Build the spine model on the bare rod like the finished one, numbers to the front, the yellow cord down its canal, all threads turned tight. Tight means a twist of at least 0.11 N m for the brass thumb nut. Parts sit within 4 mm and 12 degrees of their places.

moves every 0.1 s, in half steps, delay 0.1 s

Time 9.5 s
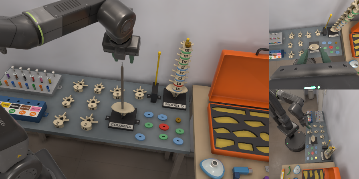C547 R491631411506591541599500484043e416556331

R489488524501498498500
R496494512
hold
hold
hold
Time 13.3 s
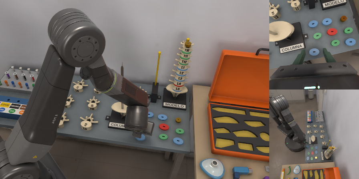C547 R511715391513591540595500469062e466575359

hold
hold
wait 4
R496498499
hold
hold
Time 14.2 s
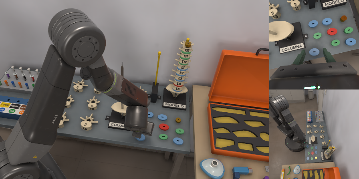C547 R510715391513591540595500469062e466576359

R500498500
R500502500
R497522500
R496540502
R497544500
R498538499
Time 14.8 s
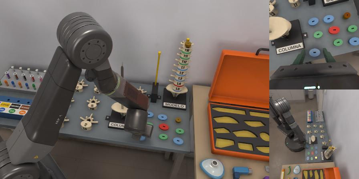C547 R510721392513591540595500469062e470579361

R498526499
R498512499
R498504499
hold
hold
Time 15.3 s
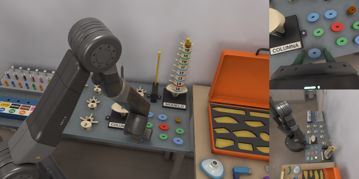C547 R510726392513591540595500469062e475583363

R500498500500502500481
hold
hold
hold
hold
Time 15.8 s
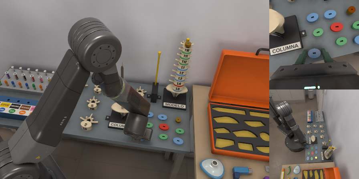C547 R510726392513591540595500469047e475583363

hold
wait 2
R498480499
R497456500
R489428504500498500500
R484408508
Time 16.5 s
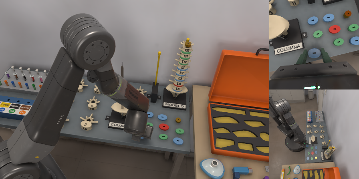C547 R510720392513591540595500469047e471580362

R481400511503498500500
R481398515
R478398516502496501500
R476398515
R477398513502496501500
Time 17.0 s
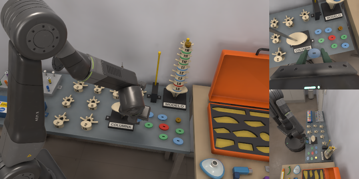C547 R505692395512590542596501471047e448565352

R477396513500494500500
R479396511500494500500
R479398511500494500500
R479398511499492502500
R479398514499492502500
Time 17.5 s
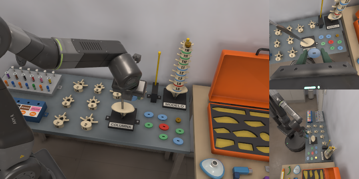C547 R499663399510590542597501476047e427558339

R478400519500494500500
R478402526500494500500
R478410536500492500500
R477424543500494500500
R482442547500496500500
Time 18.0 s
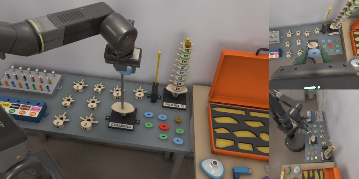C547 R493637406507591541598500483047e416556330

R486458545
R489476537
R492488524501498498500
R496494512
hold
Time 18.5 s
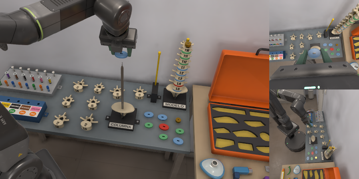C547 R489629415507591541599500485047e417556331

hold
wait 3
R501502498
hold
R501500498
hold
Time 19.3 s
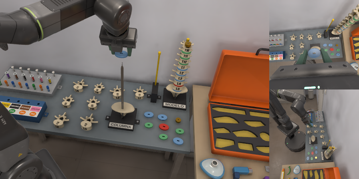C547 R489629416507591542599500485047e417556331

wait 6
R500514500
R501528498
R501532498
R501528498
R501524498
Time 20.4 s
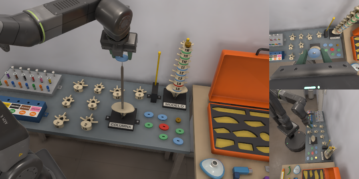C547 R490634415507591542599500485047e418556332

R500520497
R498522499
R498530499502502501500
R498546499510502500500
R500558500520500497500
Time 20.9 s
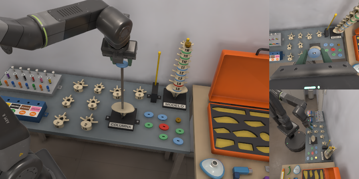C547 R490641415506591542599500484047e419556334

R498572499526500495500
R500586497526500495500
R501596498517500498500
R500600500506500499500
R498602499
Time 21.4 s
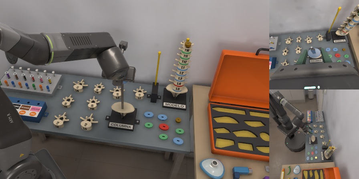C547 R490663415509580559599501484047e425557339

R498602499
R500600500
R498594499
R498582499
R500568497
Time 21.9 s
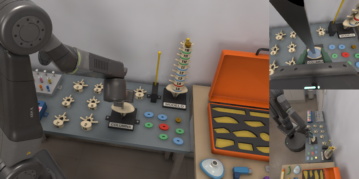C547 R490691415509580560599500484047e442564354

R500552497
R498536499
R498520499
R498508499500500500512
hold
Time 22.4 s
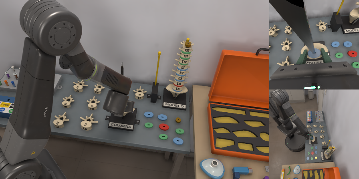C547 R490704415509580559599500484047e453570361

hold
hold
hold
hold
R497498485
R494492468
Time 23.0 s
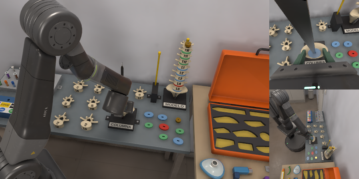C547 R490704415509580559599500484059e453570361

R489484446496500502500
R483482437489500504500
R483490457482502507500
R485502483478502509507
R483508499474502510500
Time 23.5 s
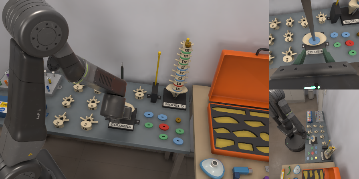C547 R487701403506585551599503483059e448566355

R473510502474502510500
R454516500473502509500
R436522498471502508500
R421526497470504507500
R414528497471504505500
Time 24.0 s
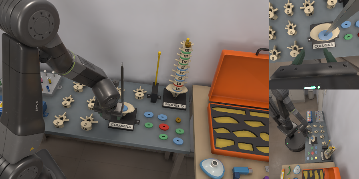C547 R474706403499596527598507480066e441566363

R414528500473506502500
R422526503477508500500
R435522506481508498500
R446518504486506499500
R461512505490506500500
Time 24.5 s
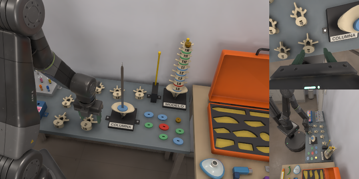C547 R454713403500600505597501474066e430569375

R473508502493504500500
R487504500
hold
hold
hold
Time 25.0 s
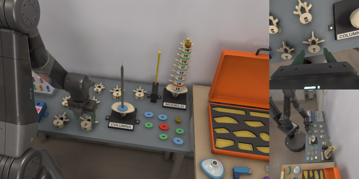C547 R449715404501600500596500472066e426570379

hold
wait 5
R498522499499500502500
R498542499
R498546499
R500538497
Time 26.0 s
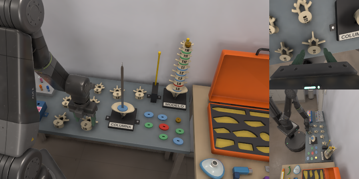C547 R449720404500600500596500472066e427573384

R500526497
R501514498
hold
hold
R500498497500500500481
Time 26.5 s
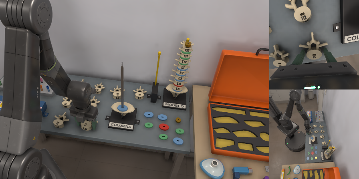C547 R449726404500600500596500472066e429578391

hold
hold
hold
hold
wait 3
R498478499
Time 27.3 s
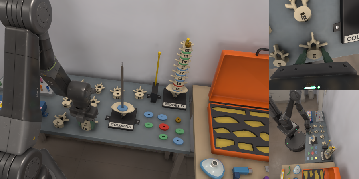C547 R449726404500600500596500472051e429578390

R500454500
R510428503
R521408509
R527398511498498499500
R530396513
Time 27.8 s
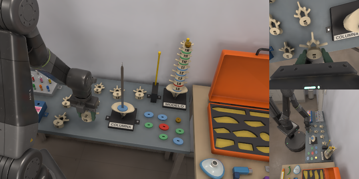C547 R452708405500600500596500472051e426568376

R532396514498498499500
R532398514
R532398514500498500500
R532398514
R533396513499498502500
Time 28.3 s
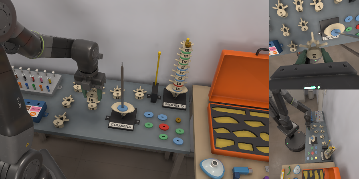C547 R460680410500600499597500474051e423560354

R532398514
R532398514
R532398514
R535398514
R540402513502498501500
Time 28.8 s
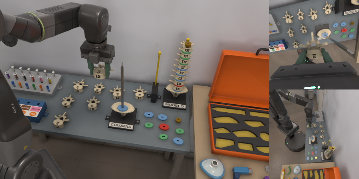C547 R469651414500600498597500475051e421558345

R553414510502496501500
R561428509501492498500
R564450506501490498500
R559470502501490498500
R547486501501492498500
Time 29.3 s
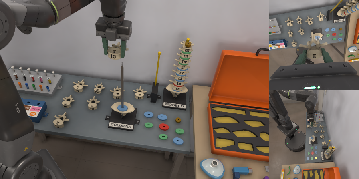C547 R485631417499600500598501481051e425558347

R530494500501494498500
R514498498
hold
hold
hold
hold
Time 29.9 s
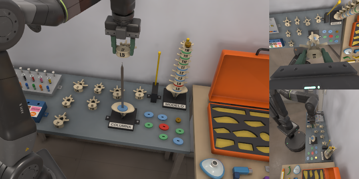C547 R491630417500600500599500485051e428559350

hold
R496510492
R493522482
R493524482
R497520488499500502500
R498518493
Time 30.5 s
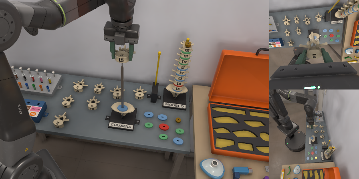C547 R490635415500600500599500484051e427559348

R498518499
R498522499
R498528499501500498500
R500530500515500497500
R500528500529500495500
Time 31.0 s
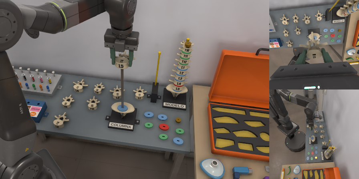C547 R490642414500600501599500485051e428559349

R500524500535500494500
R499526502533500493500
R499526502533500493500
R500526500534500496500
R500526500534500496500
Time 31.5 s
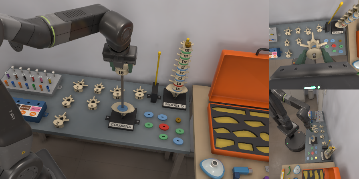C547 R490649415505594534599500485052e423557340

R498526499535500494500
R497528500532500494500
R498536499529500495500
R500560497517500498500
R500588497
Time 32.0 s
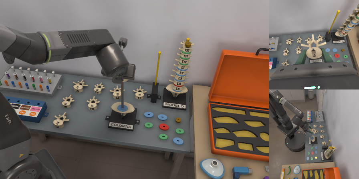C547 R490658416510579561599500484052e422557336

R498602499
R498600499
R498596499
R498592499
R498580499
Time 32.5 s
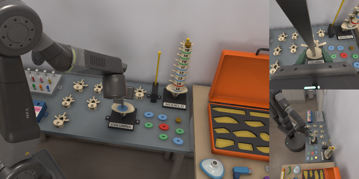C547 R490686415509579560599500484051e437561349

R500566497
R500550497
R498536499
R498518499
R498506499501500498512
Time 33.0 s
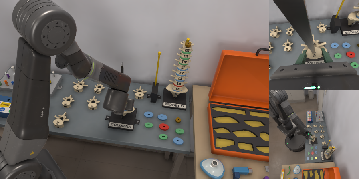C547 R490701415509579560599500485051e451568359

R498500499
hold
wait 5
R498498499
hold
hold
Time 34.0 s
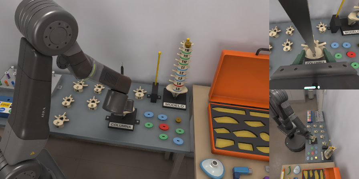C547 R490701415510579561599500485063e452568360

R495494484
R493490467
R496484449
R506486439497500500500
R537500448493502502500
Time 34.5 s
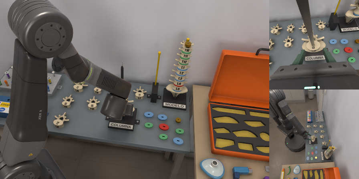C547 R489699407510579561599500485063e450566355

R570518465489504504500
R589528483488506503500
R596532493486506502500
R596534503486506502500
R594534512487508500500
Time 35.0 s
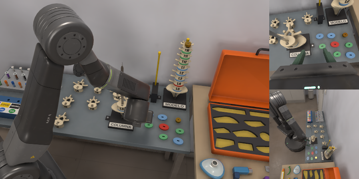C547 R511705401509585551598501481063e460571356

R591532517487508500500
R583528516490506500500
R569524512493506500500
R554520509494506501500
R540514508
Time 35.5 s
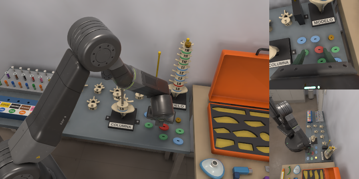C547 R533713405511590542597500475063e474583364

R525508504497502500500
R512502501
hold
R498498499
hold
hold
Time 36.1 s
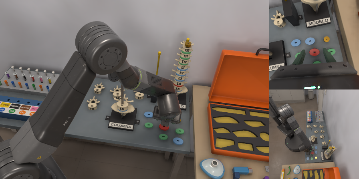C547 R539715405511591541596500473063e478587366

hold
R497520500
R496542499500502500500
R496548499
R498538499
R498524499
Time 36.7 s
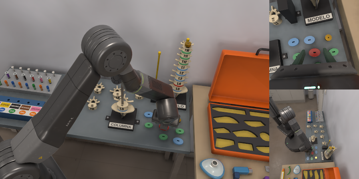C547 R538722405511591541596500472063e481591368

R498512499
R498504499
hold
R498498499500500500480
hold
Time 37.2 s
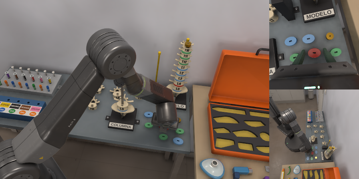C547 R538726405511591541596500472063e484593369

hold
hold
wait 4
R499482502
R497460500
R487436500
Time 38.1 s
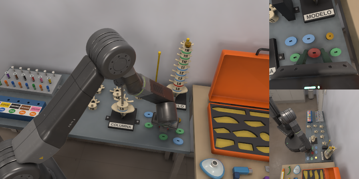C547 R538725405511591541596500472047e483592368

R478418503
R468408506500498500500
R464406508
R462406506500498500500
R461406505
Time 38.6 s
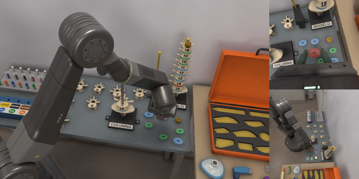C547 R532703406511591541596500473047e468578363

R461406505500498500500
R461406505500496500500
R461406505
R461406505500498500500
R459406504499496502500
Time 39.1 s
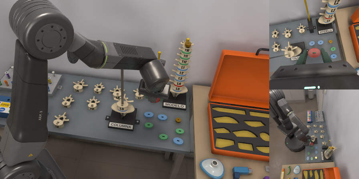C547 R522677408511591541597500475047e449565353

R460406502499496502500
R460406502499496502500
R460406502499496502500
R458408503500494503500
R452412506500494503500
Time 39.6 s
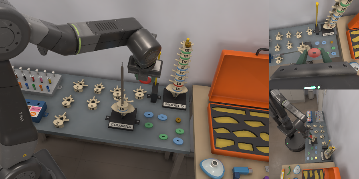C547 R511651409508591540598500478047e432559343

R446426511500494500500
R440442519501494498500
R441462520
R449480521501496498500
R464492518
